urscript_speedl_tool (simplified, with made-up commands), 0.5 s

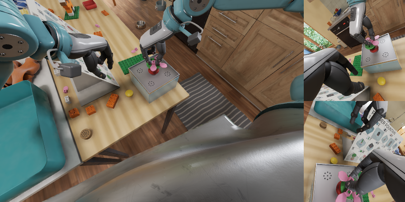R 4 322 329, 5 100 3, -100 5 8, 2, tips 16 33 124, 16 56 126, 7 45 63. L -139 279 249, 3 100 2, -38 3 -92, 11, tips 15 -28 124, 15 -66 125, 7 -43 74. Base. Camera 490, 0 89 46, 100 0 0

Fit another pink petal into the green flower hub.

right: speedl(in_tool([0.002, -0.001, 0.007, 0.01, -0.01, 0.04]), a=5)
right: rq_move(255)
right: set_thumb([0.000, 0.000, 0.000])
right: set_index([0.000, 0.000, 0.000])
right: set_middle([0.000, 0.000, 0.000])
left: speedl(in_tool([0.000, 0.000, 0.000, 0.00, 0.00, 0.00]), a=5)
left: rq_move(225)
left: set_thumb([0.000, 0.000, 0.000])
left: set_index([0.000, 0.000, 0.000])
left: set_middle([0.000, 0.000, 0.000])
set_base([0.000, 0.000, 0.000])
